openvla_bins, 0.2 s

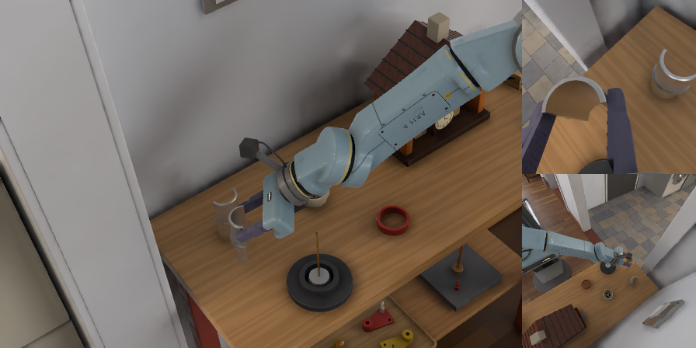R -25 58 1234, -76 43 49, 2 -73 68, 47. Camera 1080, -9 -68 -72

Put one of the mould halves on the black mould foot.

158 128 123 131 142 145 146
